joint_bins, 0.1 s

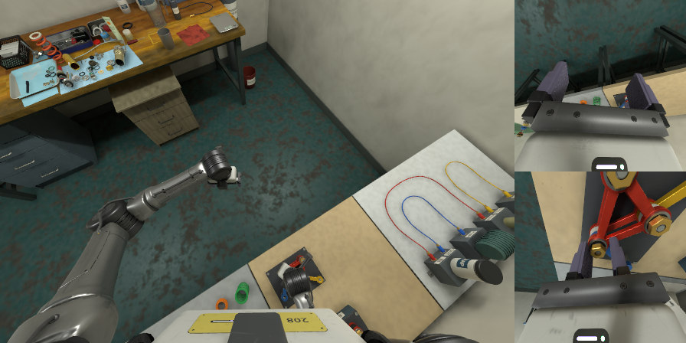R joints -46 -1 -17 116 -13 -73 52, 79 -131 79, -1 0 -100, -59 -81 0, 30. L joints 40 31 -63 108 49 -98 64, 432 121 266, 0 0 -100, 0 -100 0, 94. Torso joints 664. Base. Camera 216 -1 927, 37 0 -93, -1 -100 0

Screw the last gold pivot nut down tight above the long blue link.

132 142 118 128 131 126 108 96 128 128 128 128 128 128 128 255 128 128 128 128
